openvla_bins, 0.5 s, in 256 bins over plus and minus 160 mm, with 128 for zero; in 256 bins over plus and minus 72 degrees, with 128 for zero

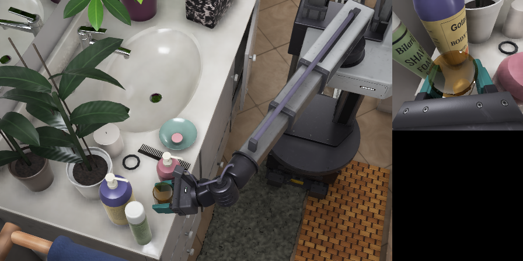R -98 184 1271, -93 15 33, 6 -84 54, 53. Base. Camera 1257, -2 -54 -84

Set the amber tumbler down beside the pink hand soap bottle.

128 139 146 128 128 128 130 128 128 128
